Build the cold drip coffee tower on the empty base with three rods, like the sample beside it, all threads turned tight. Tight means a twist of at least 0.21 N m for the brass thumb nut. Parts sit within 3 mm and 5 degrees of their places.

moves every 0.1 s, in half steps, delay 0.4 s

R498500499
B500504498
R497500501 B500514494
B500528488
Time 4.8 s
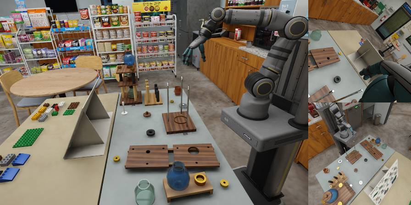C527 R549559465500600500404500471080t513490603i518589604m503590605e648527456

B499541482
B499552476
B500560473
B500564471
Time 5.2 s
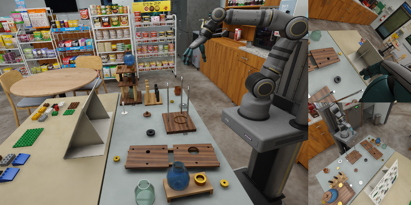C527 R551560462500600500404500472080t513490603i518589604m503590605e649527451

B500565471
B500562472
B500556474
B500547478
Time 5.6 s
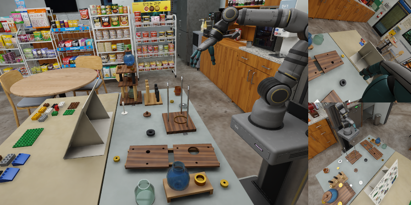C527 R558559445500600500402500480080t513490603i518589604m503590605e655527427

B500536484
B500522490
hold
hold
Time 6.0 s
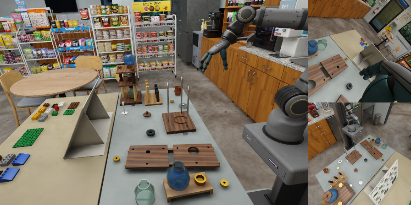C527 R564559428500600500401500487080t513490603i518589604m503590605e659527404

hold
hold
hold
hold
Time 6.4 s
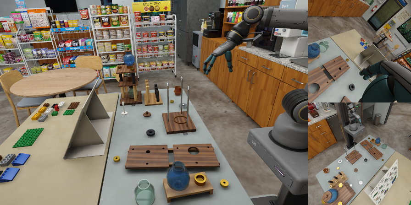C527 R565559425500600500401500489080t513490603i518589604m503590605e660527398

hold
R483512488t500504501i500497501m500496500
R468528472t500509501i500491501m500491500
R444548453t500511501i500489501m500488500
R429562437t500507500i500491500m500493500
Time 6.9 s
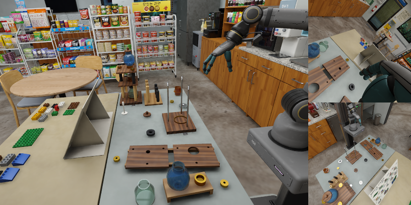C527 R565559425500600500401500489080t513490603i518589604m503590605e660527398

R416572426t500512501i500495501
R411578420500502500500t500501500i500499500m500498500
R408580419t500505500i500497500
R408582419t501519498i500487499m500492499
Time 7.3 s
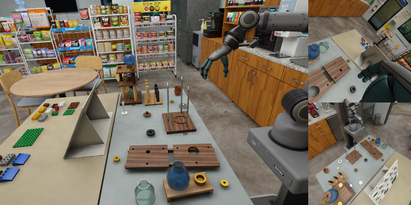C527 R558566419500600500401500489066t513500605i518578606m503579605e657526398

R408582417t500500499i500501500m500498500
R408582417t500504500i500497500m500496500
R408580417t499490500i500505499m500501500
R406580416i500502499
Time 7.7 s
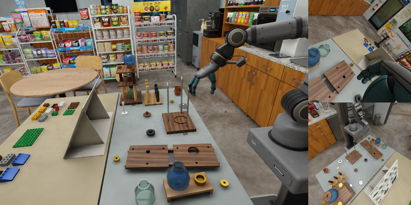C527 R544578406501600500401501490054t513508605i518573606m503576605e646524399

R406580416m500501500
R406582416499502502500
R406582416
R408582419
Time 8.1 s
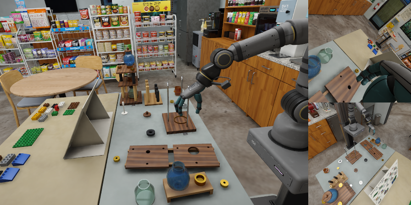C527 R529592392501600501401501490054t513507605i518573605m503574605e630523400

R408582419
R408580419
R408580419
R411578422499502502500
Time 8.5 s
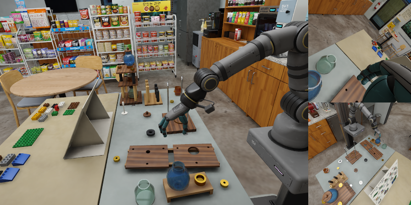C527 R514605378501600500400501491057t512504604i518574605m503575605e611529398

R421570430
R433560443
R448544456
R462532470
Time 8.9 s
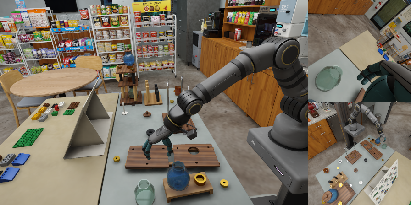C527 R499618365501600500400501491057t512504604i518574605m503575605e594540390

R478516484
R490508492
hold
hold
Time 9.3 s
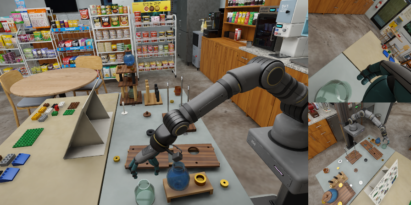C527 R490627356501600500400501491057t512504604i518574605m503575605e585552385

R499498502
hold
hold
hold
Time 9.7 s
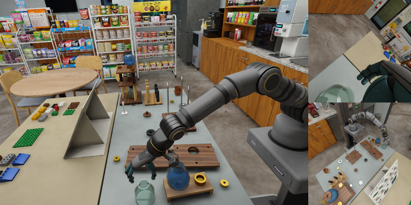C527 R488628355500600500400500491057t512504604i518574605m503575605e584553384

R499496504
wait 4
R502520501t501503500i500497500m500499500
R502540501t501510500i500493500m500497500
R502552501t500504500i500497500m500499500
R502548501t500499500i500500501m500498500
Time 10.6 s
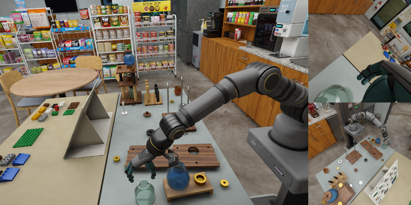C527 R488627356500600500400500491057t512504604i518574605m503575605e584553384

R502532501i500502500
Rt500497500
hold
Ri500501500
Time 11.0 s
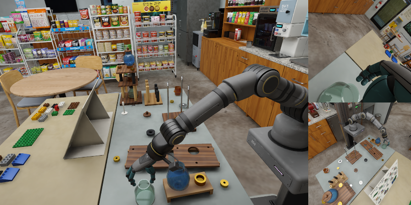C527 R489634356500600500400500491049t513509604i518571605m503573605e583556383

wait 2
Rt500505500i500495500m500495500
hold
Rt500505500i500495500m500495500
Rt500504500i500495500m500495500
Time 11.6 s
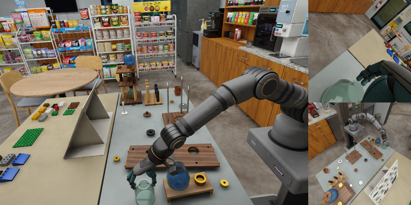C527 R489636356500600500400500491053t513507604i518572605m504572605e583557383

Rt500504500i500495500m500495500
Rt500504500i500495500m500495500
Rt500501500i500495500m500495500
Rt500502500i500498500m500499500
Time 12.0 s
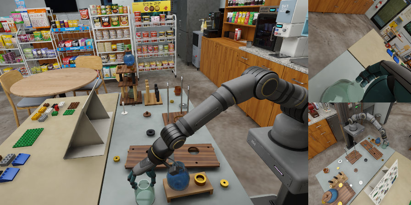C527 R489636356500600500400500491042t513512605i518567605m504566605e583557383

Rt501511498i500494499m500498499
Rt501520496i500490498m500496498
R499488502t501522495i499488497m500494498
R501466503t501521495i499487497m500492498
R504446512i499486497
R510436525
R519434549500502500500
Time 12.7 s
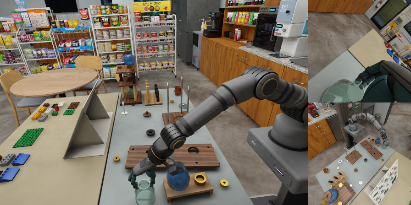C527 R489636356500600500400500491035t513515604i518562605m503563605e583557383

R527434573500504500500
R536432597
R542430610500506500500
R546428616
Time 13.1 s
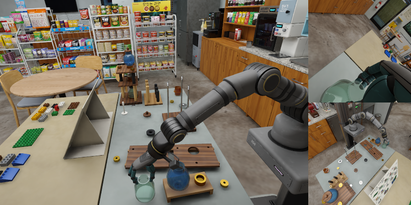C527 R490628358500600500400500491034t513515604i518562605m503562605e585551386

R547426618501506498500
R547426620
R545426620501506498500
R545426620
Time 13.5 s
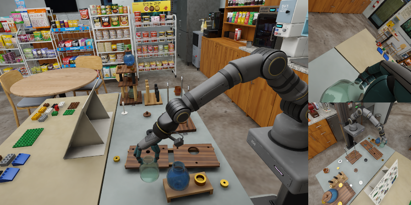C527 R495618373499600500400499494034t513515604i518562605m503562605e594540394

R545426620500506500500
R545426620500506500500
R545426620
R545426620501506498500
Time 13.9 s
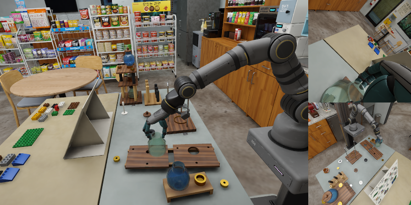C527 R503606392500600500400500497034t513515604i518562605m503562605e604532403

R546426618
R546426618500506500500
R547426618500506500500
R545426620500506500500
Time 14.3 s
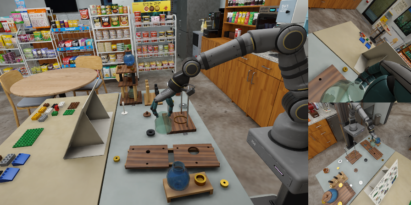C527 R509595409500600500400500500034t513515604i518562605m503562605e611529407

R545426620
R545426620500504500500
R545428620500506500500
R544436615
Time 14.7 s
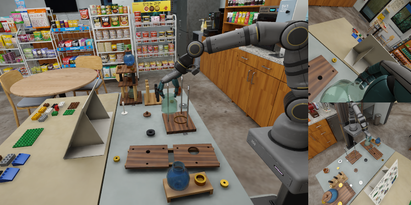C527 R517583429500600500400500503034t513515604i518562605m503562605e618527409

R542446610501506498500
R538464598
R533488588501504498500
R528512576500504500500
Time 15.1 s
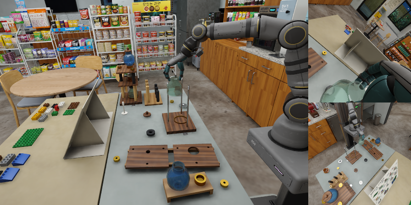C527 R525570451499600500400499506034t513515604i518562605m503562605e619527414

R522536563
R517562548
R513592536500502500500
R510616527
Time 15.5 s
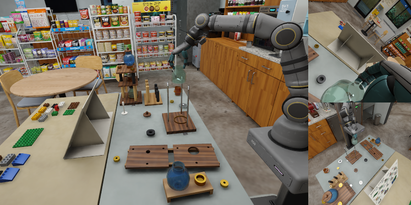C527 R531565467500600500400500508034t513515604i518562605m503562605e617529419

R508634520
R506640513
R504644508
R503644503
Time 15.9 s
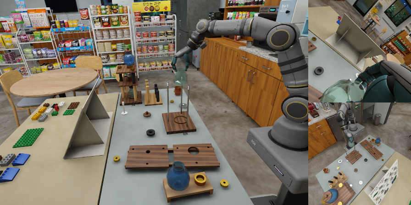C527 R534576475500600500400500509034t513515604i518562605m503562605e617530422

R501644503
R500632500
R500616500e489530545
R501590498
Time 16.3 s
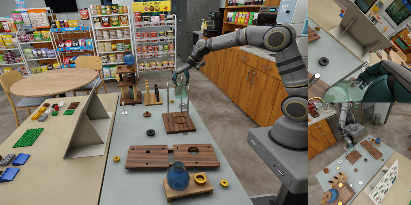C527 R535599477500600500400500510034t513515604i518562605m503562605e615532426

R501568498
R499542497
R498522499
hold
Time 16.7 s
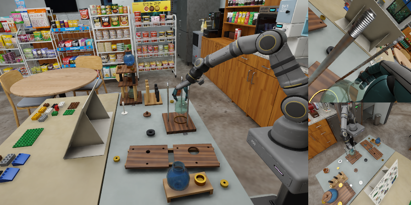C527 R535620477500600500400500510034t513515604i518562605m503562605e613537433

hold
hold
hold
hold
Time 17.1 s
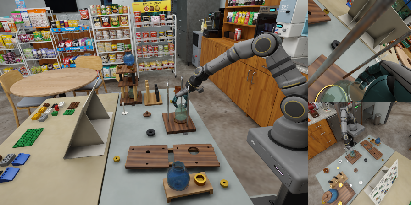C527 R535627477500600500400500510034t513515604i518562605m503562605e612539435

R501500498
hold
R499500497
R499498497
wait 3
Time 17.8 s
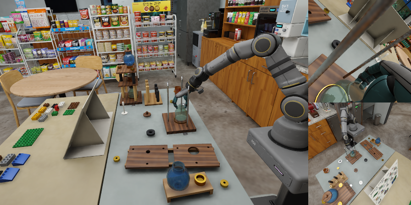C527 R535628477500600500400500510034t513515604i518562605m503562605e612539435

hold
R500500500
R500502500499500502500
R500506500
R500508500
R500510500
R500512500
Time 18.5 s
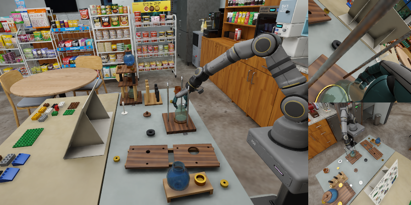C527 R535628477500600500400500510034t513515604i518562605m503562605e612539435

R500512500
R500512500
R499508497
hold
